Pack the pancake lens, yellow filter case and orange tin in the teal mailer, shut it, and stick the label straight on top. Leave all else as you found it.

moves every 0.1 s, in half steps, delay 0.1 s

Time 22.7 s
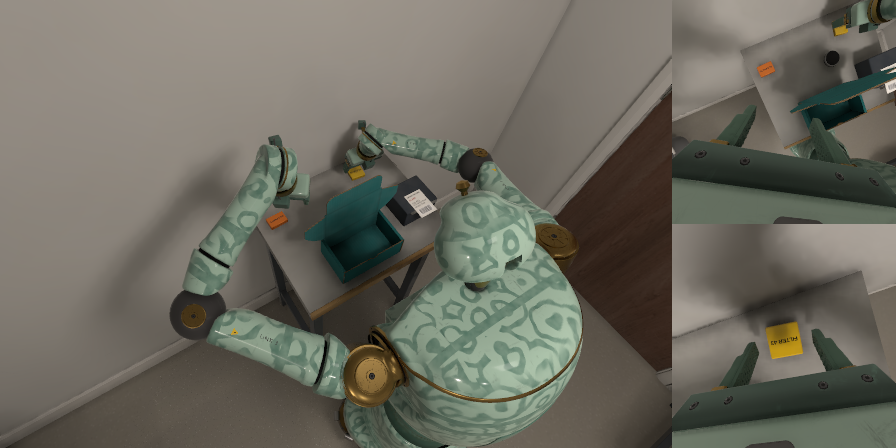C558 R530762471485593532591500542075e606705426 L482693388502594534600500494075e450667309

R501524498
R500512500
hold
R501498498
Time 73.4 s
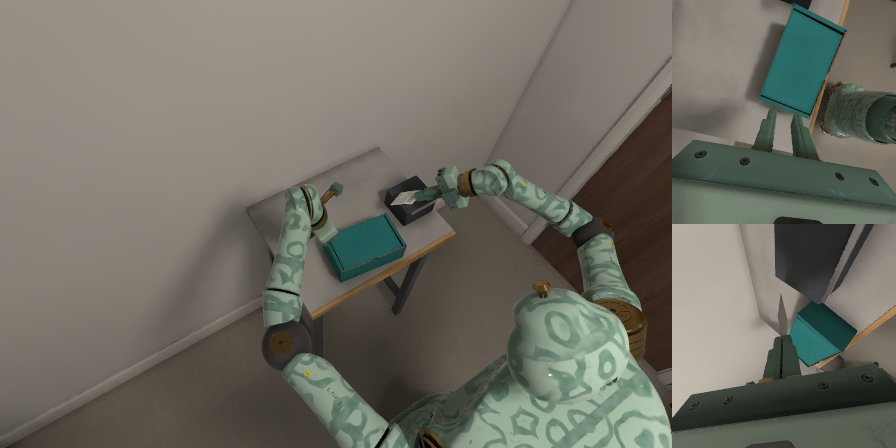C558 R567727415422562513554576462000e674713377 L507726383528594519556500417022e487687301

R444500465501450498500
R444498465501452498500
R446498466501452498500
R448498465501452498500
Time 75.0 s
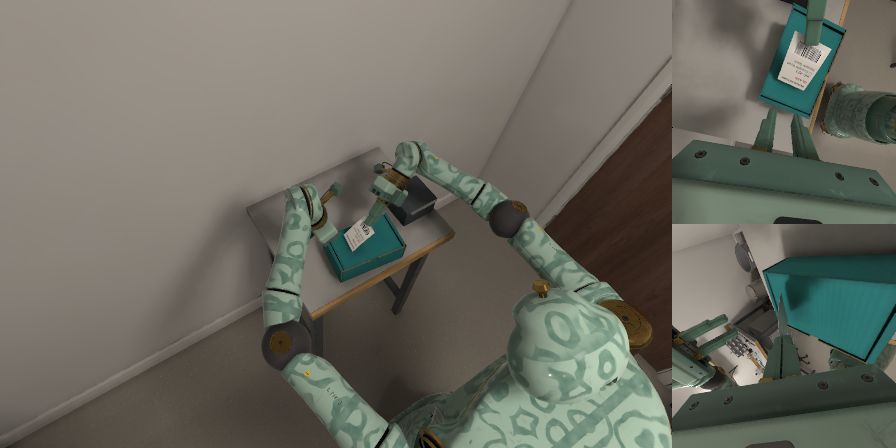C558 R534732395451563440562574527000e616699380 L507726383528594520556500417022e487687301

R519524507 L520514508498506504500
R524532510 L531524514497512505500
R522532509 L540530518496516507500
R519536507 L542532519496516507500
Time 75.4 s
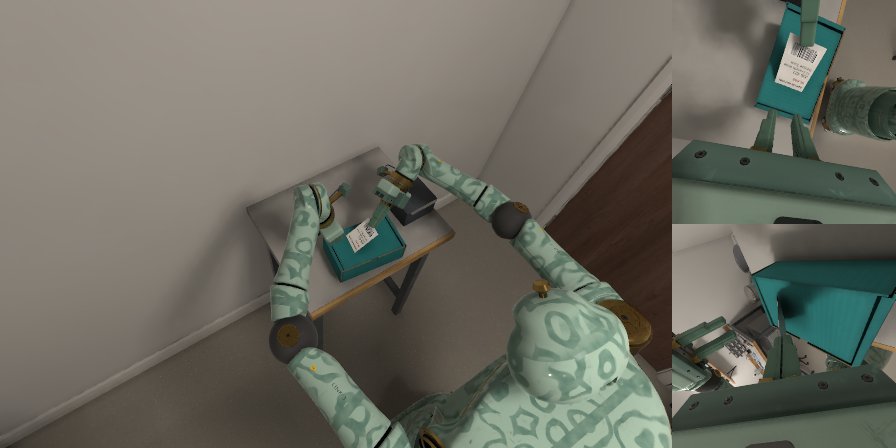C558 R538738397450563441562574527000e619702381 L512730385527595516551500414022e490687304

R515538506 L540530518496514507500
R512536504 L531524514497510505500
R508532502 L524518510498508504500
R504518502 L522518509
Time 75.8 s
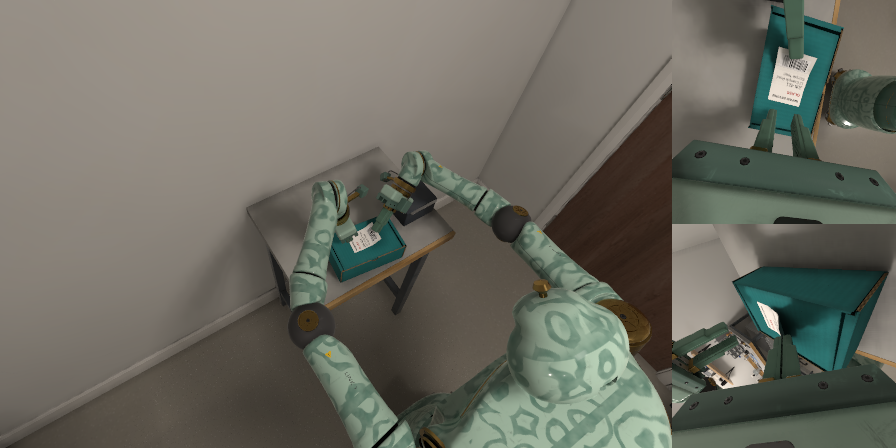C558 R541746398450563440561574527000e620706380 L519736389524596511543500410022e499689310

L524524510
L521534511
L521538511
L515536506
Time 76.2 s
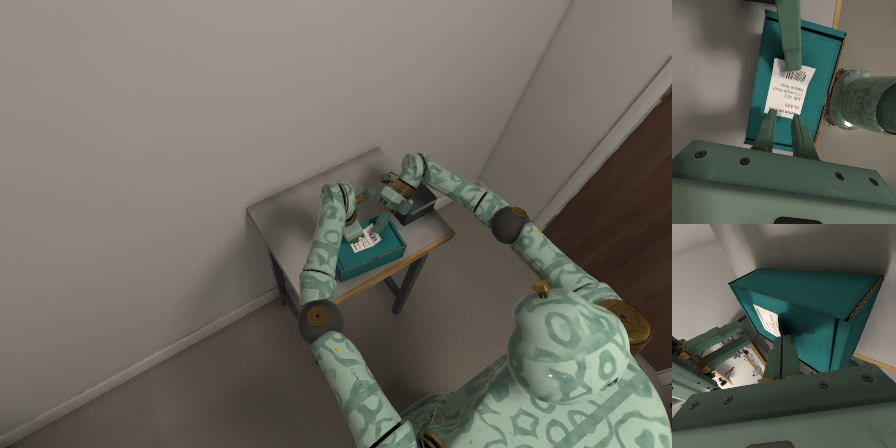C558 R541747398450563440561574527000e620706380 L524742391524597511541500409022e503691313

L506530501
L500516500
L500504500
hold
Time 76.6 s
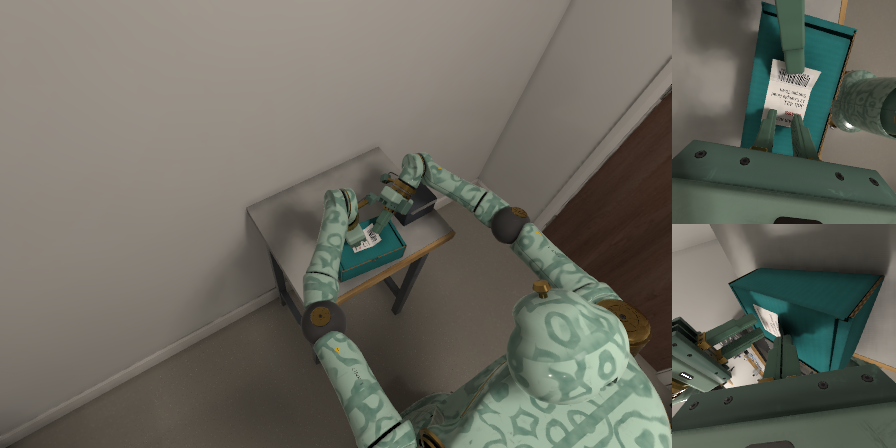C558 R541747398450563440561574527000e620706380 L526748391524597511542500409022e505695314

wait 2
L500504500
L500508500
L500510500
L501510498
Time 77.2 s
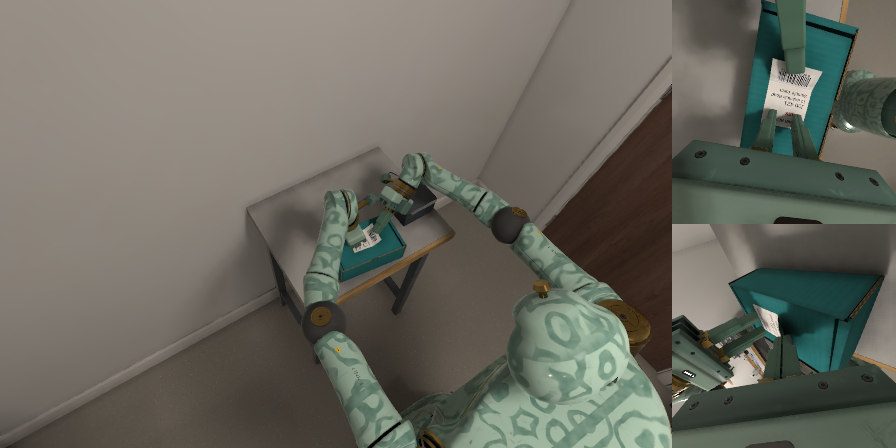C558 R541747398450563440561574527000e620706380 L526749391524597511542500409022e505695314

L501510498
L500508500
R500500500500500500500 L500500500
hold
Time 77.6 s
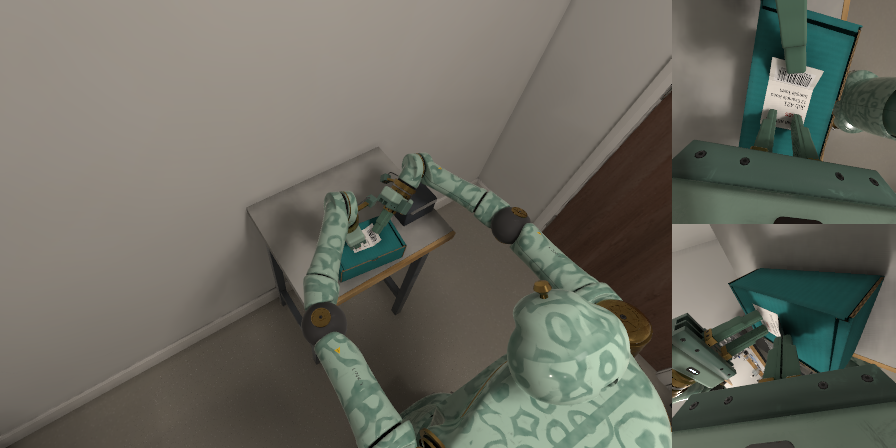C558 R541747398450563441561574528000e620706380 L526750391524597511541500409022e505696314

hold
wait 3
R501500498500500500510
R501500498500500500509
hold
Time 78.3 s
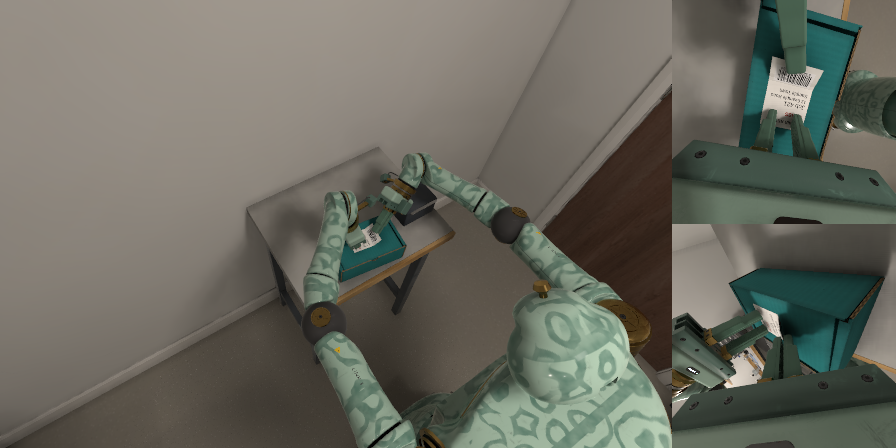C558 R541747398450563440560575528010e620707380 L526750391524597511541500409021e505696314

hold
hold
L500502500
R504498502 L500506500
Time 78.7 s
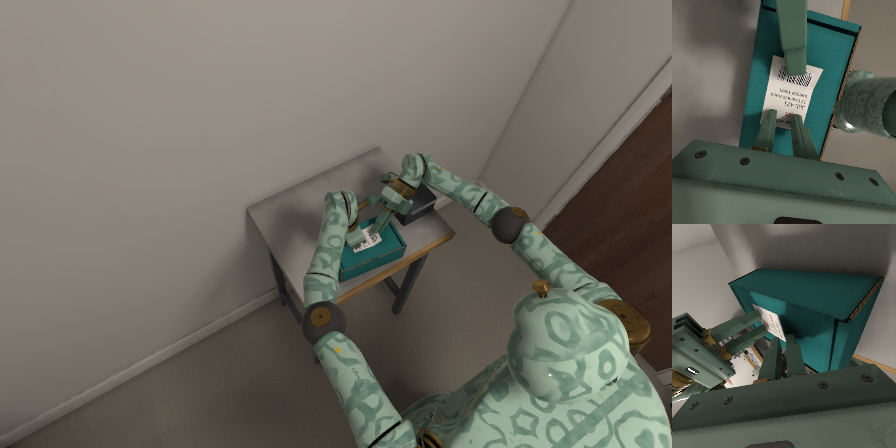C558 R541747398450563440561575528009e620707380 L526750391524597511541500409021e505696314

R515498506
R528500512
R535500516
R535500516
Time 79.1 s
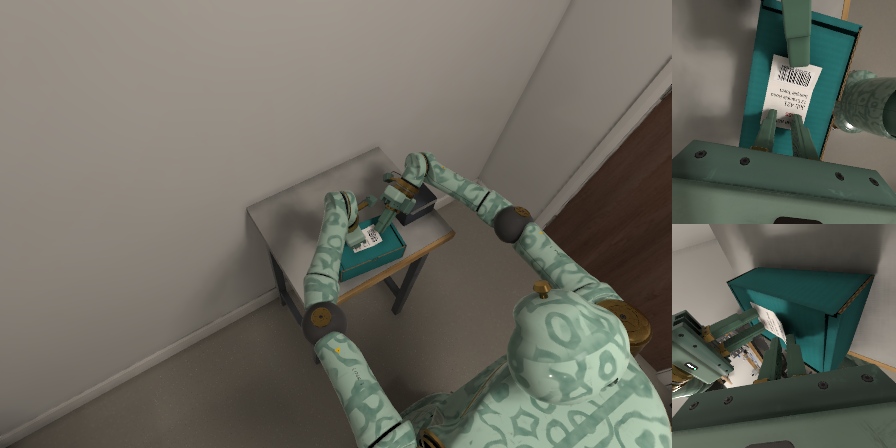C558 R545747400450563440561575528009e624707381 L526750391524597511541500409021e505696314

R531500514
R526498511
R512498506
hold
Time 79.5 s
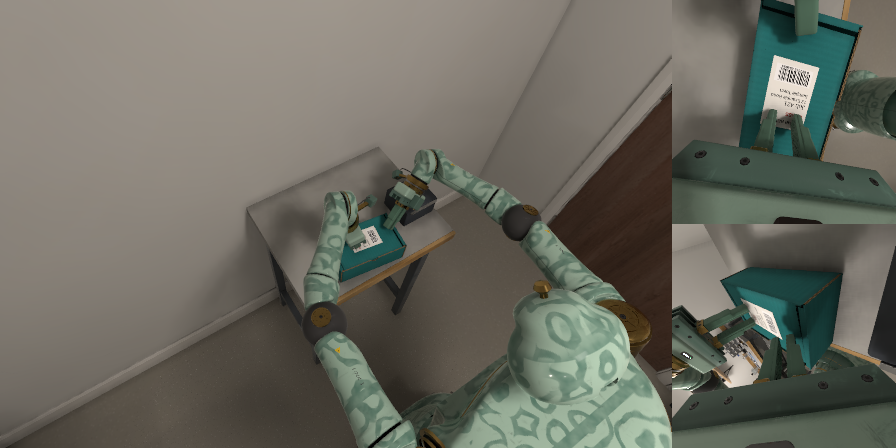C558 R551747402450563440561575528009e628707382 L526750391524597511542500409021e505696314

R500500500
hold
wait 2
R500502500
R500506500
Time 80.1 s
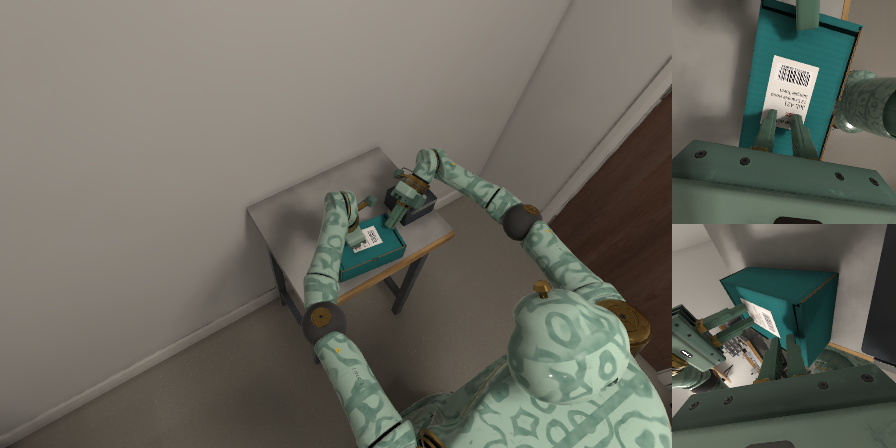C558 R551747402450563440561575528009e628707382 L526750391524597511542500409021e505696314

R500508500
R500508500
R500510500
R498514499
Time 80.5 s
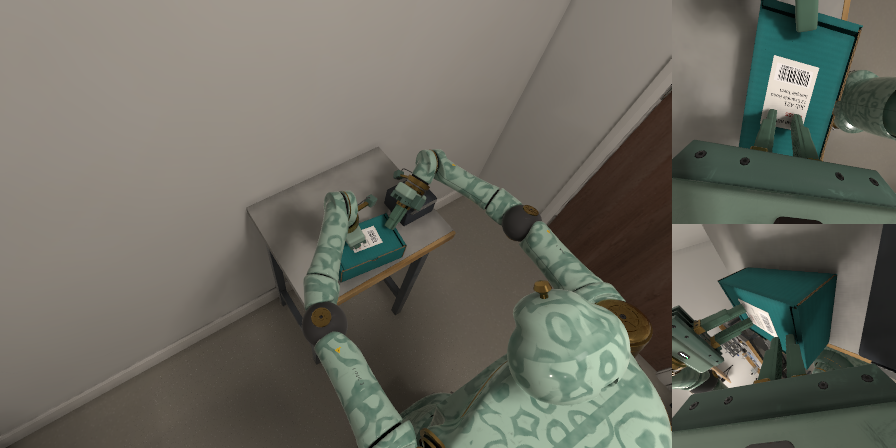C558 R551748402450562440560575528007e627707382 L526750391524597511542500409022e505696314

R498498499 L500500500
hold
hold
R500502500
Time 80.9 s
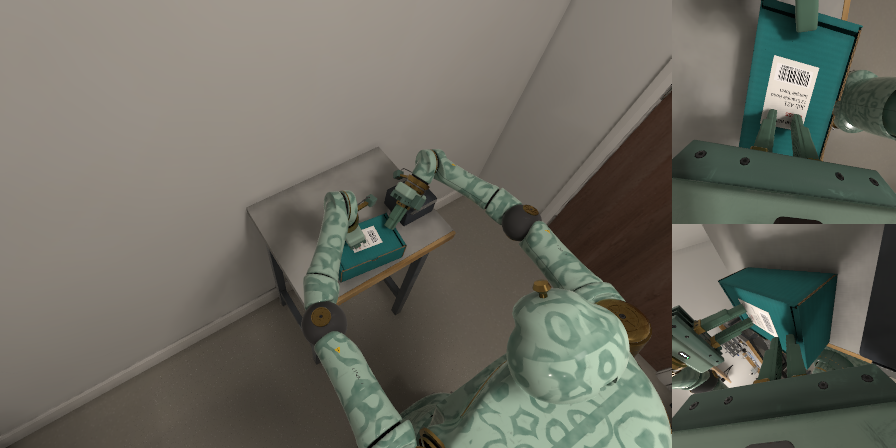C558 R551748402450563440560575528008e628707382 L526750391524597511542500409022e505696314

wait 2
R500504500
R500508500 L502500501
L512500506
L524500510
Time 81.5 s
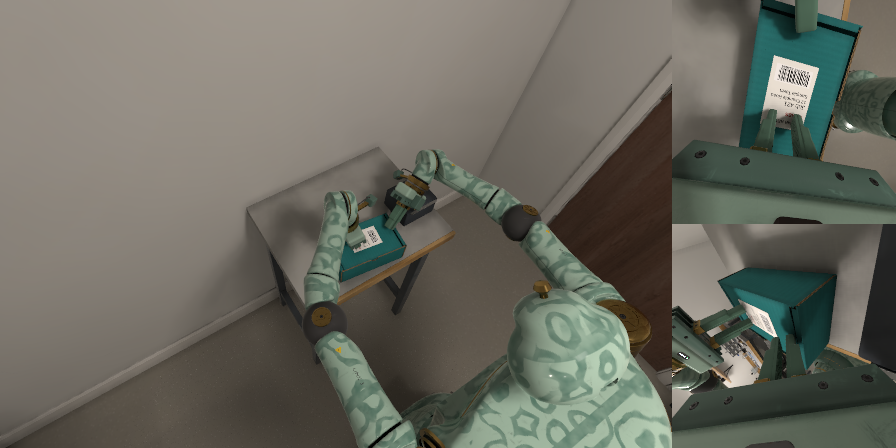C558 R551748403450562440560575528007e627707382 L526750392524597511542500409022e505696314

L531500514
R498506499 L533500515
L533500515
L533500515
